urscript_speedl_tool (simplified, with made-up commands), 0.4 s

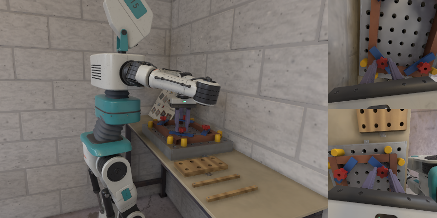R 104 310 1043, 0 100 1, -98 0 -20, 41. L 146 310 1332, 0 100 0, -79 0 -61, 41. Base. Camera 424, 1 19 98, 100 -3 0

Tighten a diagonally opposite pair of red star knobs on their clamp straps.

right: speedl(in_tool([0.000, 0.000, 0.001, 0.01, 0.01, 2.20]), a=5)
right: rq_move(193)
left: speedl(in_tool([0.000, 0.000, 0.000, 0.01, -0.01, 2.01]), a=5)
left: rq_move(193)
set_base([0.000, 0.000, 0.000])
